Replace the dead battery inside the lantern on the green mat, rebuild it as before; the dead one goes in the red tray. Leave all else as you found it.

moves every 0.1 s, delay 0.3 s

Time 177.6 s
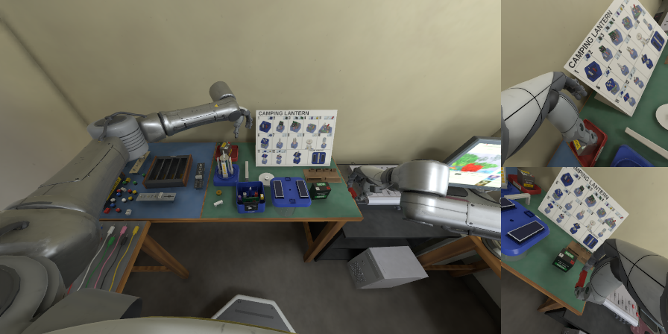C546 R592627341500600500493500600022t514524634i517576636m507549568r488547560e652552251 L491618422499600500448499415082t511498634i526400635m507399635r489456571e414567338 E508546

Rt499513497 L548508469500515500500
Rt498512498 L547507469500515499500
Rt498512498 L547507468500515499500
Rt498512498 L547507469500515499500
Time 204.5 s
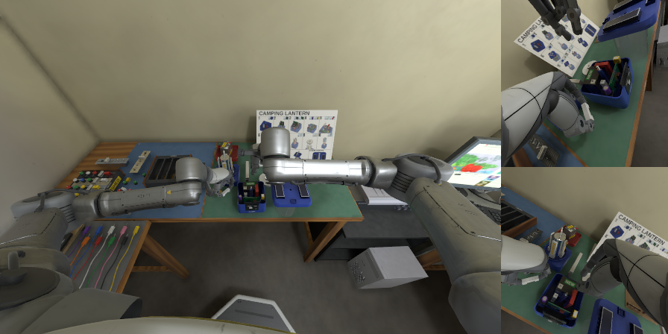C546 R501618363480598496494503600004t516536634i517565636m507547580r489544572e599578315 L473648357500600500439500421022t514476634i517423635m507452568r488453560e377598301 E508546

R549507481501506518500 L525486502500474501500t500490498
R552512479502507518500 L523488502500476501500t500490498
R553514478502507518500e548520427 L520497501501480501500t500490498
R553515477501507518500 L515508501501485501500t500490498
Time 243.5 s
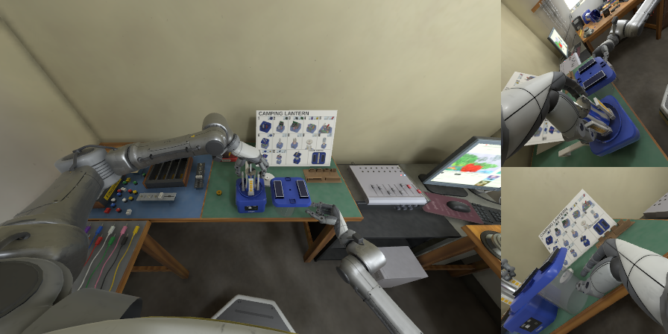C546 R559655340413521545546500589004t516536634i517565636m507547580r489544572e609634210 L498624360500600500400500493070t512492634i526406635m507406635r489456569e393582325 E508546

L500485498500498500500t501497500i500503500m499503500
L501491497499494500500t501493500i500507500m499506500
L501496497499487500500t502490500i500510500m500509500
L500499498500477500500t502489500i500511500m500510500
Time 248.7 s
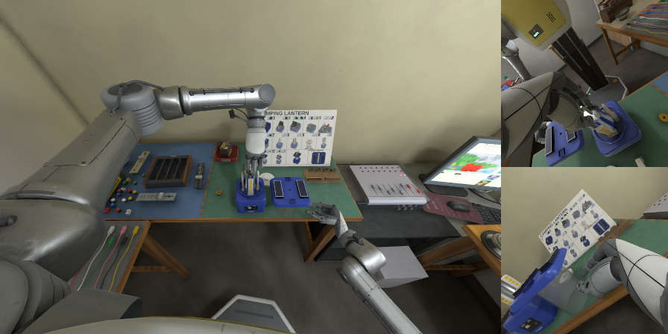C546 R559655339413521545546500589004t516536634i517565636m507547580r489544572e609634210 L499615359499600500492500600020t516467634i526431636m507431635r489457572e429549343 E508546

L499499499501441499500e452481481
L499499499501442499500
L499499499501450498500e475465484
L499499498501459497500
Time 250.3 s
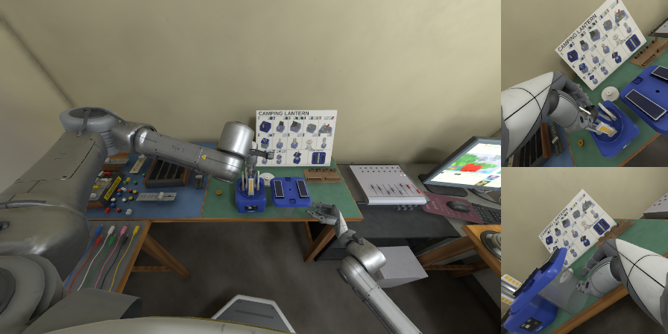C546 R559654340413521545546500589004t516536634i517565636m507547580r489544572e610634210 L499615359501600499493499400020t516467634i526431636m507431635r489457572e404560336 E508546

L498508499500513501500
L497508499499531500500e472493492
L497508499499546501500e456489486
L497508498498556501500e451488481
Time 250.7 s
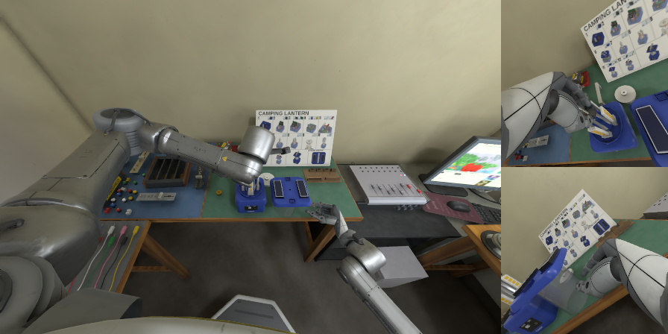C546 R559654340413521545546500589004t516536634i517565636m507547580r489544572e609634210 L499617360500600501525501403019t516467634i525432635m507432635r489457572e417562340 E508546

L497508498498560501500t500498500m499499501e452483479
L497508498498560500500i501498501e464476483
L497508499498555500500t501497499
L497508499498551501500t501496499i501497501m500499501
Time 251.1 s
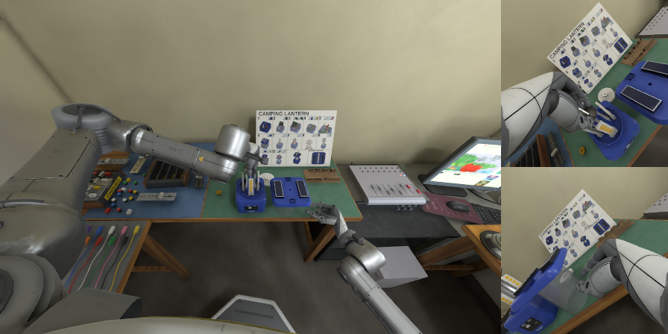C546 R559655340413521545546500589004t516536634i517565636m507547580r489544572e610634211 L499617360499600501458500409020t515469635i525433635m507432635r489457572e402558336 E508546

L497508500499546501500
L497508501499540500500t501495499i501496502
L497508502499536501500m500498501
L498508502500536501500t501494499i501495502
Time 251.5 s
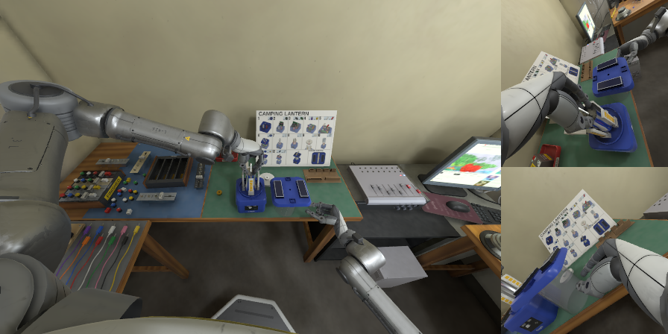C546 R560655340413521545546500589004t516536634i517565636m507547580r489544572e610634211 L499617360499600501406500465020t515469635i525434634m506433635r489457572e393544331 E508546

L498508501500541502500m501497501
L499508500499548502500t501494499i500495502e527531516
L500508500499554502500t501494499e539530519
L500509499499558501500e548525519
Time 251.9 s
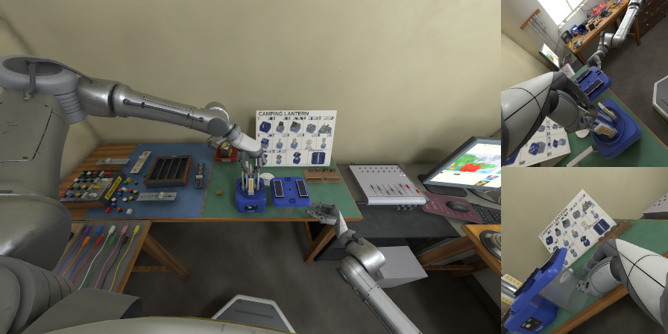C546 R559655340413521545546500589004t516536634i517565636m507547580r489544572e609634211 L499617361501600501402500518020t515469635i526433635m506432635r489457572e399535334 E508546

L501509499500560501500t501495499e555520518
L501509498500561501500e557516514
L501509498500557501500m499500501e554511511
L501509498501551501500t501496499e545507507
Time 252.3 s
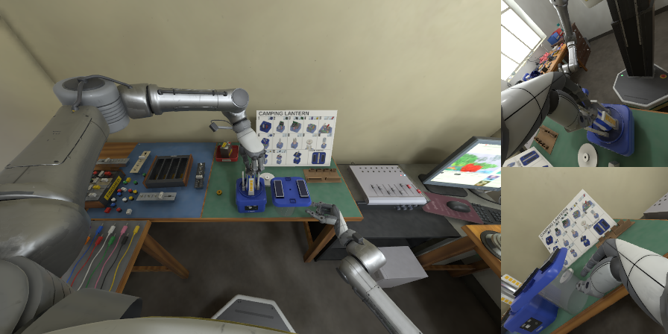C546 R559654340413521545546500589004t516536634i517565636m507547580r489544572e610634211 L499617360501600500442501582019t516466634i526431636m507431636r489457572e412545340 E508546

L501504498501536501500m499501500
L501497499501517501500
L499494499t500500499
Lt499503500i500500499
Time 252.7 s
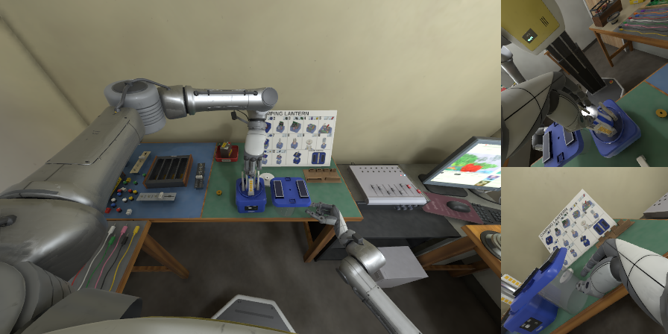C546 R559655340413521545546500589004t516536634i517565636m507547580r489544572e609634210 L498617360500600500508500600019t516467634i525432636m507431636r489457572e432548344 E508546

L498497498t499504501i500502499
Li500503499m501500499
hold
L499499499500490500500
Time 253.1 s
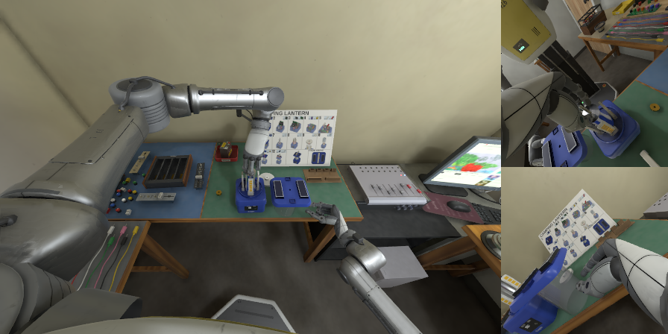C546 R559654339413521545546500589004t516536634i517565636m507547580r489544572e609634209 L499615360499600500523500597018t516465633i526430636m506432636r489457572e435547344 E508546

L499498497500474500500
L498498497500458499500e466498495
L497499498500447499500
L497499499500441499500e450491489
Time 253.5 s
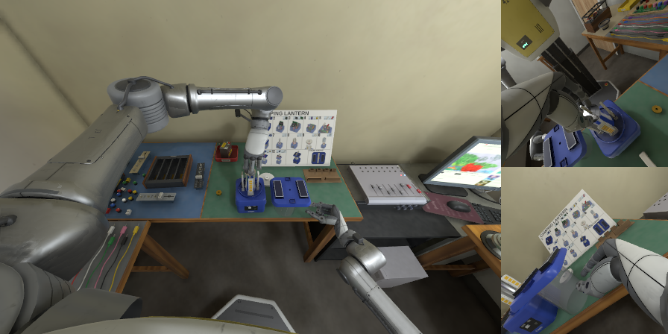C546 R559655339413521545546500589004t516536634i517565636m507547580r489544572e609634210 L499615360499600500518500598019t516467634i526432636m507432635r489457572e434547344 E508546

L498499499500440499500
L499499499501440499500e452479482
L499499499501441499500
L499498499501447498500
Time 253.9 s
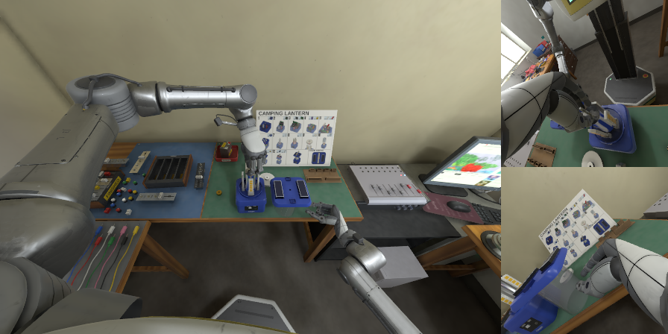C546 R559654339413521545546500589004t516536634i517565636m507547580r489544572e610634209 L499615359498600500441499581019t516467634i526432636m507432635r489457572e417545341 E508546

L500498498501458498500e485467487
L500499498501466498500
L500500498500469499500e490496494
L500501496500466499500e476537495
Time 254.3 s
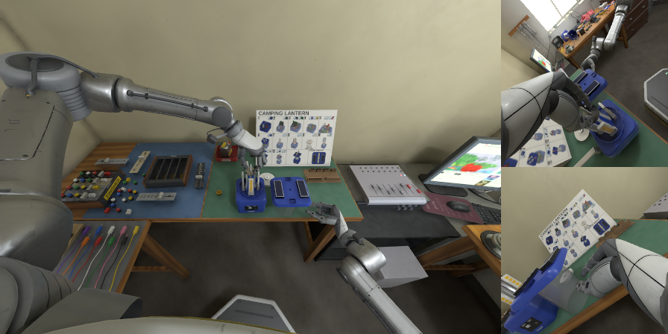C546 R559654340413521545546500589004t516536634i517565636m507547580r489544572e610634210 L499615360498600500401498514019t516467634i526432636m507432635r489457572e401533334 E508546

L499500497501460499500e473563496
L498499499502455499500
L499499500502449499500
L502499499502443500500
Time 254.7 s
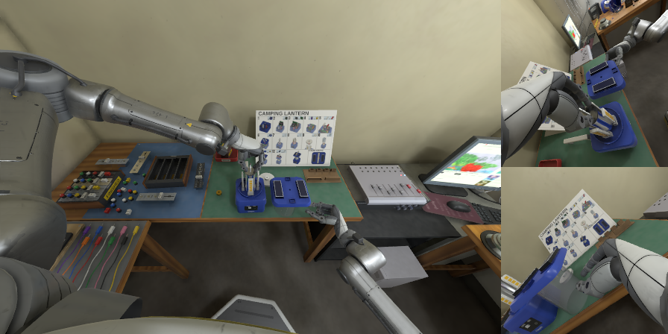C546 R559655340413521545546500589004t516536634i517565636m507547580r489544572e609634210 L499615359498600499406498466019t516467634i526432636m507432635r489457572e396533331 E508546

L502500499502440500500
L501501499501441500500e550513522
L500503499501446501500e551505520
L500504499501455502500
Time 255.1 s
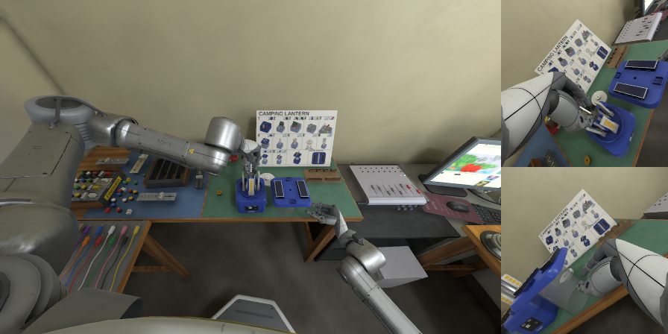C546 R559655340413521545546500589004t516536634i517565636m507547580r489544572e610634210 L499615359500600499455499411019t516467634i526432636m507432635r489457572e396552333 E508546

L500507498501473502500e531516508
L499511498500492502500e512515502
L498508498500515501500
L497508498499534501500
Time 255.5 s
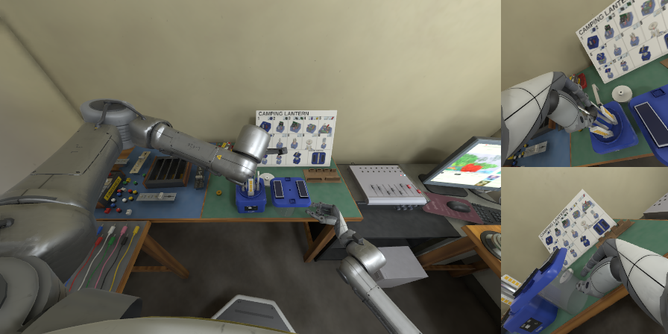C546 R559655340413521545546500589004t516536634i517565636m507547580r489544572e609634210 L499617359501600500524500403019t516467634i526432636m507432635r489457572e414557340 E508546

L497508498499548501500e455491485
L497508498498556502500i500498501m499500501e451487481
L497508498498560502500t500498499e456482481
Re499501500 L497508499498560501500e466477483
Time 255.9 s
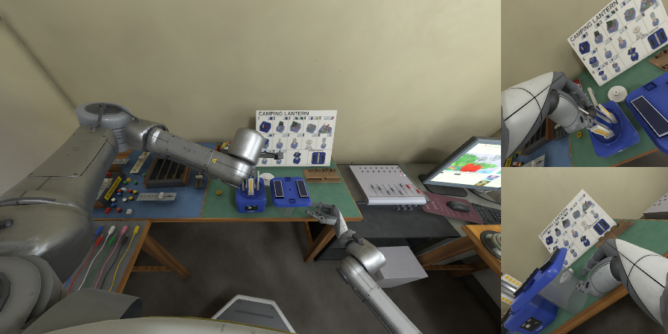C546 R559655340413521545546500589004t516536634i517565636m507547580r489544572e609634210 L499617360501600501505501400019t515468635i526433635m507432635r489457572e411559339 E508546

L496508499498555500500i500496501m500499501e480471488
Re498497500 L496508499498550500500t501496499e498464497
L497508500499544501500i501496502m501498502e513459503
L498508501499538501500t500495499i501498501m501500500e523460507
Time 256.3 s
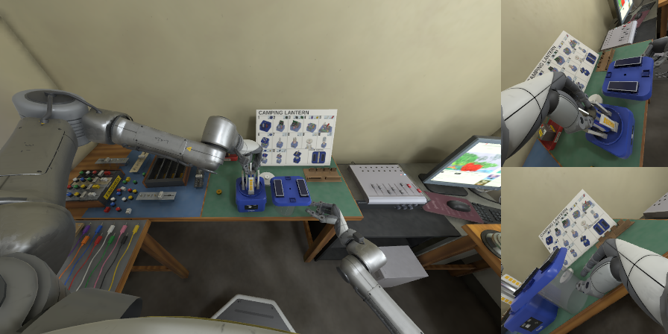C546 R560654340413521545546500589004t516536634i517565636m507547580r489544572e610635211 L499617360499600501424500435020t515469634i525434635m506433635r489457572e394549332 E508546

L498508502500533501500t501491498i500500501m500502499r500500498e525473508
L498508502500531501500t501492498i499500500r500500497e517497508
L498508502500536501500t501492498r500500497e514523511
L499508501499545501500t501492498r500500497e519538515
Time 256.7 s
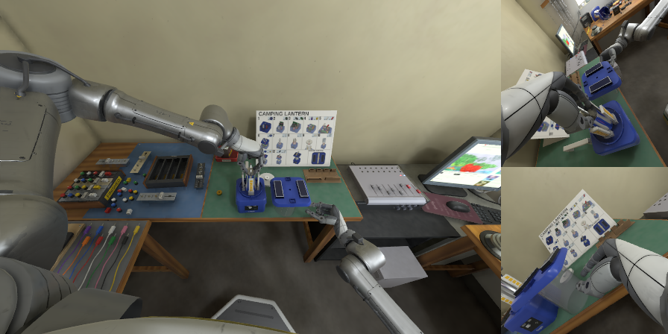C546 R559655340413521545546500589004t516536634i517565636m507547580r489544572e609634211 L499617360500600500401500484019t515469634i525434635m507433635r489457572e397533332 E508546

L499508501499552501500t501492498i500501500r500500497e529537517
L500508501500557501500t500493499r500499498e541530518
L501508500500560501500t500494499e552522518
L502508499500561501500t500494499e557519516
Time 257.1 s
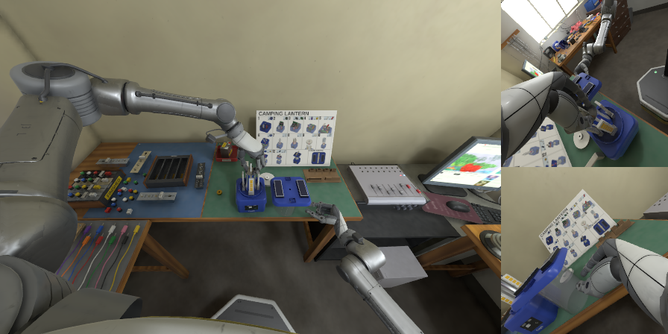C546 R560654340413521545546500589004t516536634i517565636m507547580r489544572e609634211 L499617361500600500407500536018t516468634i525433635m506435634r489457568e403537336 E508546

L502508499500559501500t500494499e556513512
L502508499500553500500t500494499e548509508
L502505498500544500500t500494499r500500499e538504505
L501499498500525500500t500494499e520501502
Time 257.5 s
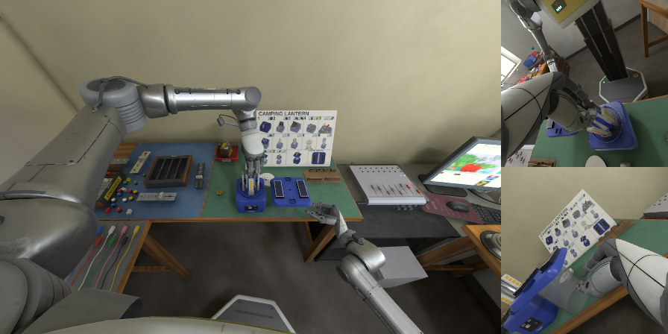C546 R559655340413521545546500589004t516536634i517565636m507547580r489544572e609634210 L498617360500600500473500596017t516467634i526432635m506435634r489456566e421546342 E508546

L501494498t500494498
L500493497500502500500t500501501i500499501m500497502r500500502
Lt499505501r500501506
hold
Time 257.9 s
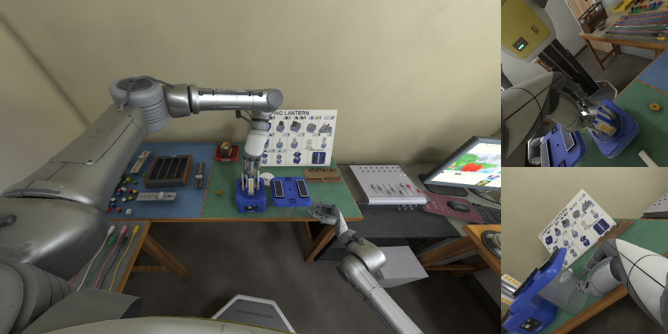C546 R559654340413521545546500589004t516536634i517565636m507547580r489544572e609634209 L498617360500600500523500597013t516463634i525434635m506435634r489456565e434547344 E508546

hold
hold
hold
hold
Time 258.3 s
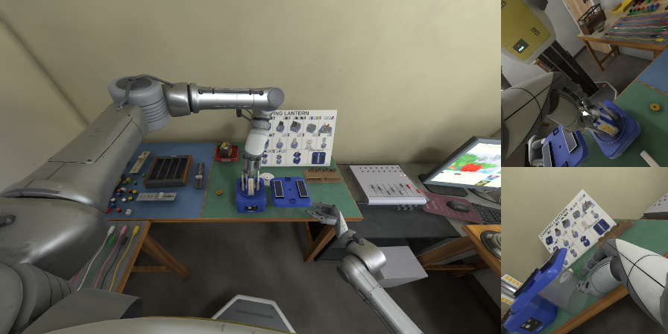C546 R559654339413521545546500589004t516536634i517565636m507547580r489544572e609634209 L499615360500600500523500597018t516467634i526432636m506432636r489457571e435546344 E508546

L498500499
hold
hold
hold
L499498498500483500500
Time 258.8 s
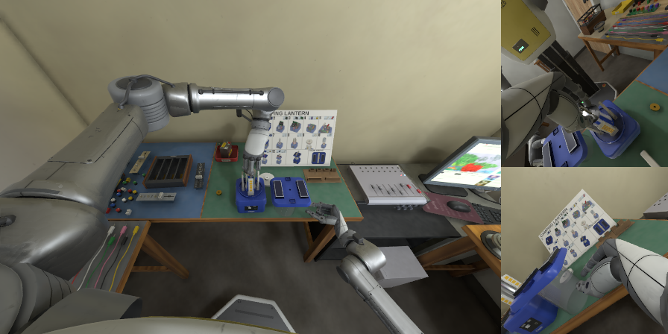C546 R559654339413521545546500589004t516536634i517565636m507547580r489544572e609634209 L499616360500600500524500597019t516467634i526432636m506432636r489457571e435546344 E508546

L499497497500465500500e475499497
L498498498500451499500e464496496
L497499499500444499500
L498499499500441499500e449490487
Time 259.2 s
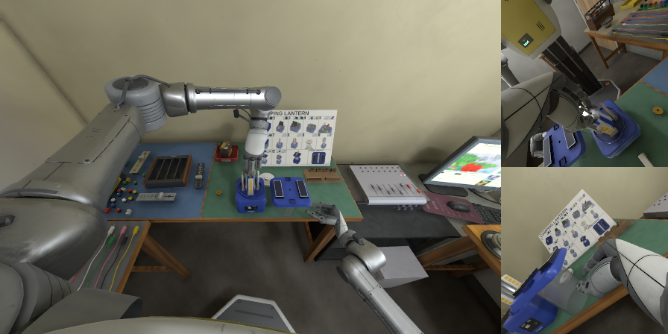C546 R559655339413521545546500589004t516536634i517565636m507547580r489544572e608634209 L498615359499600501508500600019t516467634i526432636m506432636r489457571e433546344 E508546

L498499498500440499500
L499498499500441499500e456477482
L499499499501442498500
L500499499501453498500e481464485
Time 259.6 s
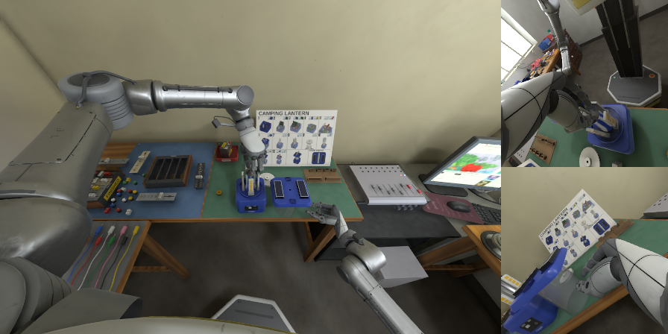C546 R559655339413521545546500589004t516536634i517565636m507547580r489544572e609634209 L499615359498600500434498576019t516467634i525432636m506432636r489457571e415543340 E508546

L500498497501465498500
L500498499501472499500e505463492
L500499498500474499500e498481494
L501500496500471499500e481523497
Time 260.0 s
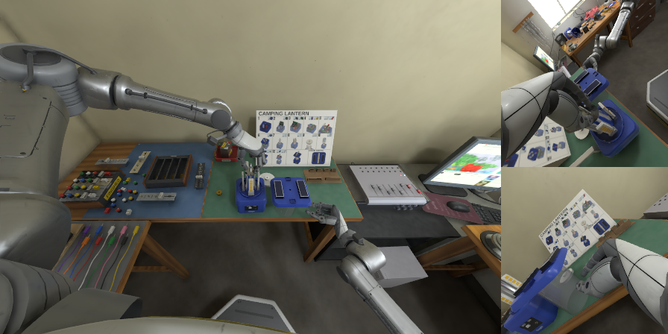C546 R559654340413521545546500589004t516536634i517565636m507547580r489544572e609634210 L499615360498600500401498511019t516467634i525432636m506432636r489457571e402530333 E508546

L500501496501464499500e468558498
L497500499502457499500e476560499
L498499500502451499500
L501499500501445499500
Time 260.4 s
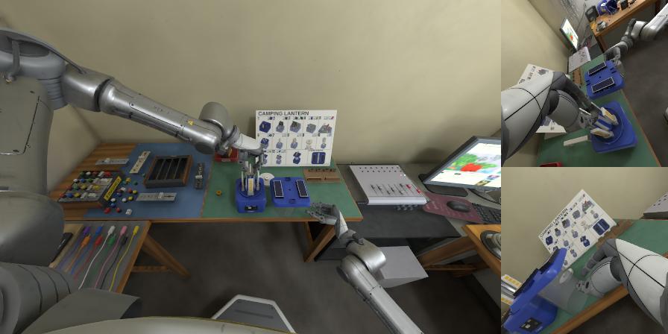C546 R559655340413521545546500589004t516536634i517565636m507547580r489544572e609634210 L498615359498600499404498470019t516467634i525432636m506432636r489457571e399525331 E508546

L502499499501441499500e531524518
L501500499501440500500
L501501499501444501500e552507521
L500504499501450502500e552504518
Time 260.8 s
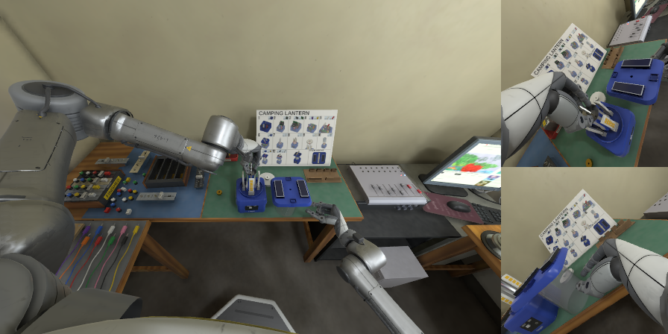C546 R560654340413521545546500589004t516536634i517565636m507547580r489544572e610634209 L499615359500600499449499414019t516467634i525432636m506432636r489457571e396545332 E508546

L499506498501467502500e536505511
L499509498501486502500e517507504
L498509498500509501500e497503500
L497509498499528501500m501499500e476506493
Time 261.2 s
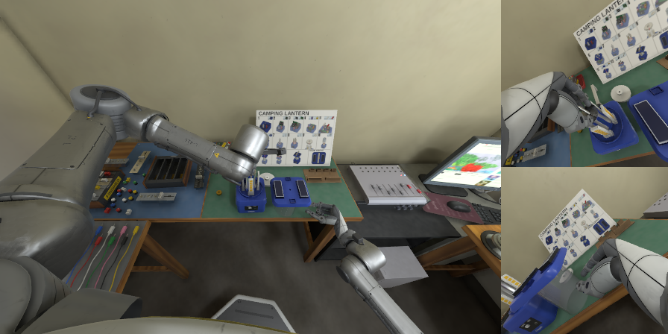C546 R559654340413521545546500589004t516536634i517565636m507547580r489544572e609634209 L499616359501600500522500402019t516467634i525432636m506432636r489457571e414549340 E508546

L497509499499544501500
L497509499499554501500
L497509499499560501500
L496509499499561501500i501499500e463481481
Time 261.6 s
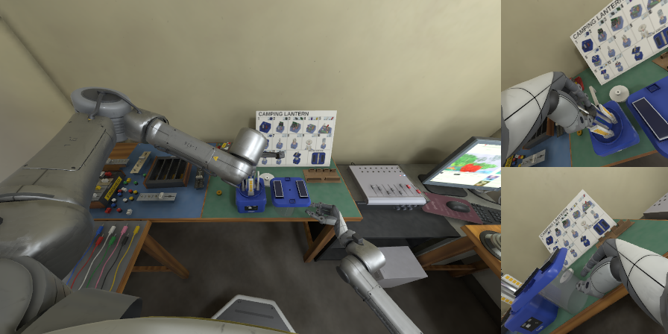C546 R559655340413521545546500589004t516536634i517565636m507547580r489544572e609634210 L499618360500600501502501400018t516467634i525432635m507432635r489457571e413551341 E508546

L496509499499556501500i501498500
L497509499499551500500
L497509499499545500500
L498509500499537500500t500498501m499499501
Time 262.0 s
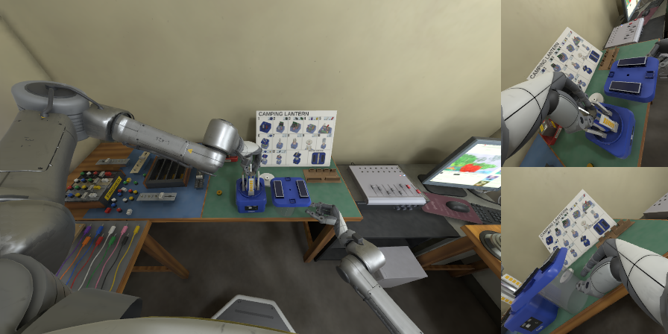C546 R560655340413521545546500589004t516536634i517565636m507547580r489544572e609634211 L499617360499600500427500431019t516468634i526433635m507432635r489457571e396545333 E508546

L498508502500529500500i500498502e529464505
L498508502500525500500e514497506
L498509501500524500500e498530507
L498509502499527500500i500496501e493548508
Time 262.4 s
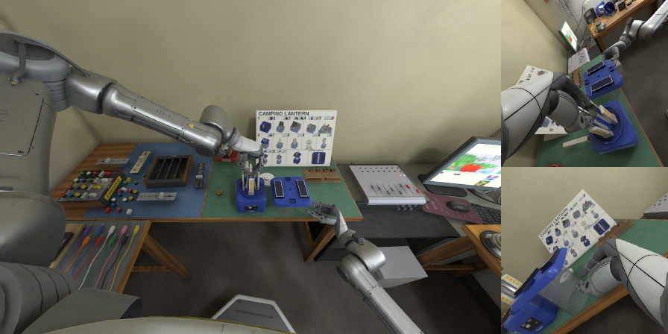C546 R560655340413521545546500589004t516536634i517565636m507547580r489544572e609634211 L499617360499600500401499484019t516468634i526432635m507432635r489457571e400526332 E508546

L497510502499538500500t500498499e504555512
L498509501499549500500t500498499m501500500e521548516
L500509500499557500500e539536519
L500509499500560501500m501500500e550525519
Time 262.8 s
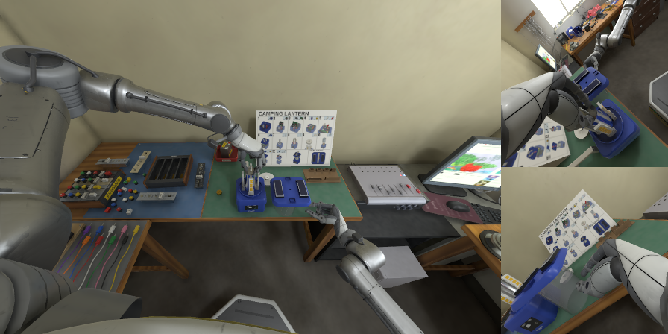C546 R559654340413521545546500589004t516536634i517565636m507547580r489544572e609634211 L499617360499600501401499515019t515468635i526433635m506431636r489457571e402532335 E508546

L500509499500561501500e556519517
L500509499500560501500t500499499e557513514
L500509499500555501500i501498501e552503508
L500508499501548500500m499500500e543499506
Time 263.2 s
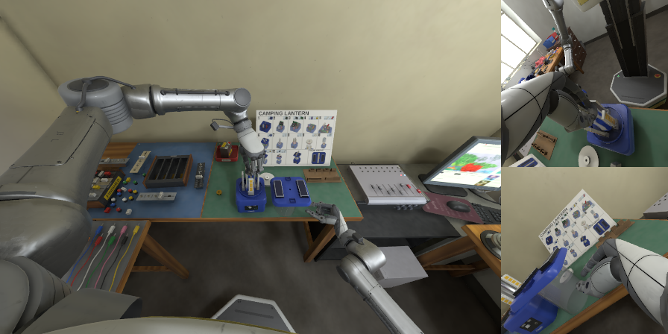C546 R559654340413521545546500589004t516536634i517565636m507547580r489544572e609634210 L498617360500600500448500585019t516467635i525431635m507432635r489457571e414546340 E508546

L500502499501531500500e526499503
L500495499501513500500t501497500
L499494499
L498495498t500500501i500501500
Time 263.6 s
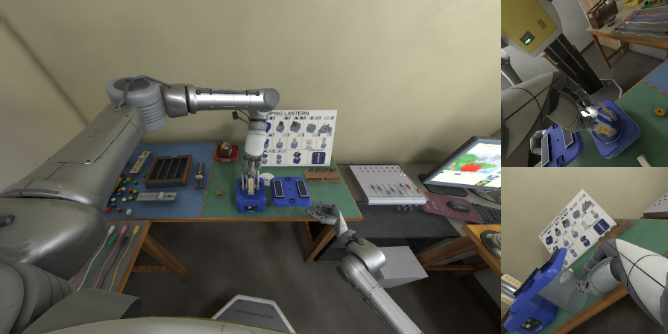C546 R559654340413521545546500589004t516536634i517565636m507547580r489544572e609634210 L498617360500600499518501598020t515468634i526432635m507432635r489457571e433546344 E508546

Lt500501500
Li499502499
Lt500501500
hold
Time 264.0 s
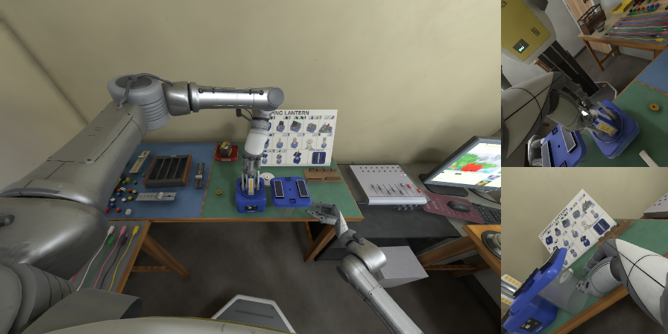C546 R559654339413521545546500589004t516536634i517565636m507547580r489544572e609634209 L498615360500600500523500597018t516466634i526430636m506432635r489457571e435545344 E508546

L499499498500493500500
L499498497500477500500
L499498497500460500500e471496496
L498499498500448499500
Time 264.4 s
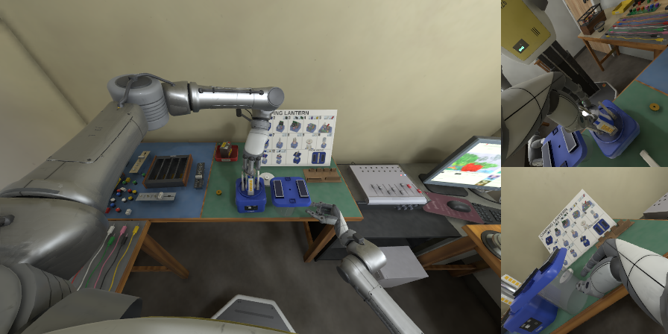C546 R559654339413521545546500589004t516536634i517565636m507547580r489544572e609634209 L499615360500600500522500597019t516467634i525432635m506432635r489457571e435545344 E508546

L498499499500442499500e450492489
L498499499500440499500
L498498500501441499500e452481483
L499499499501443499500
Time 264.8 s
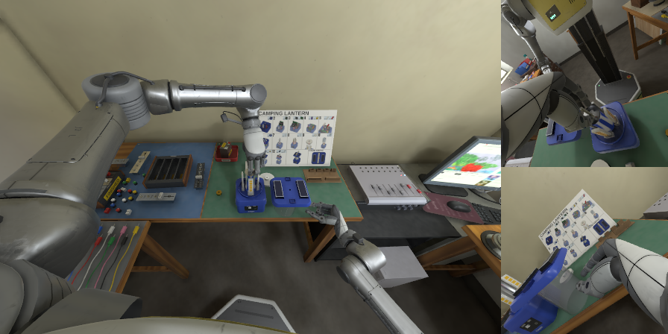C546 R559655339413521545546500589004t516536634i517565636m507547580r489544572e609634209 L499616359499600500463499593019t516467634i525432635m506432635r489457571e424544342 E508546

L499499499501448498500e473465483
L500499498501458498500
L500498499501468498500
L500499499501473499500
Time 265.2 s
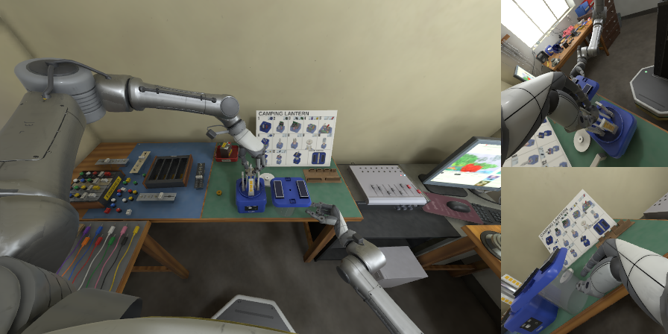C546 R559655339413521545546500589004t516536634i517565636m507547580r489544572e609634209 L499616359498600500407498536019t516467634i525432635m506432635r489457571e406536336 E508546

L499500498500475499500e494493495
L500500495500471499500e475536497
L499501497501463499500e467567498
L497499501502456499500
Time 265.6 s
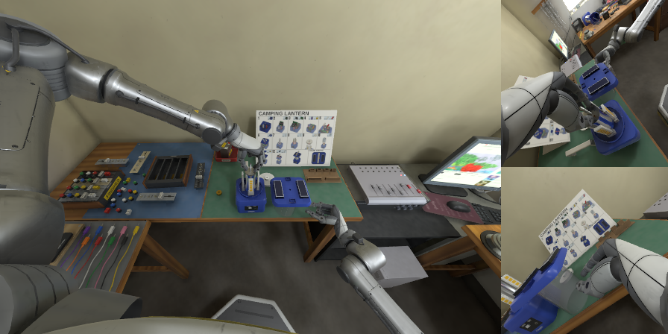C546 R559655340413521545546500589004t516536634i517565636m507547580r489544572e609634209 L499615360498600500401498490019t516467634i525432635m506432635r489457571e403521331 E508546

L498499501502449499500
L501499499501443499500
L502500499501440500500
L502500499501441500500e548516523
